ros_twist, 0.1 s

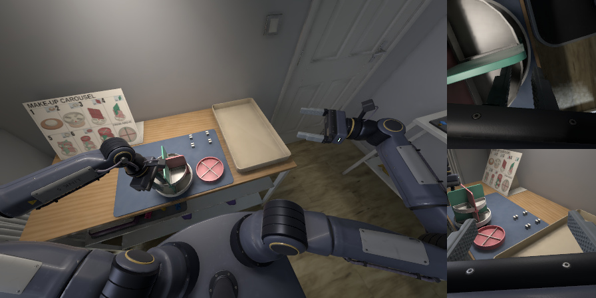R 323 -405 324, 62 78 -13, 79 -61 6, 110. L 340 140 132, -7 -19 -98, -93 38 -1, 24. Base. Camera 41 -23 689, 56 -18 -81, -30 -95 0

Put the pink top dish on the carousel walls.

right_twist: {linear: {x: 0.000, y: 0.000, z: 0.000}, angular: {x: 0.00, y: 0.00, z: 0.00}}
right_gripper: {position: 0.110}
left_twist: {linear: {x: 0.000, y: 0.003, z: 0.033}, angular: {x: 0.00, y: 0.00, z: 0.00}}
left_gripper: {position: 0.024}
cmd_vel: {linear: {x: 0.000, y: 0.000}, angular: {z: 0.00}}
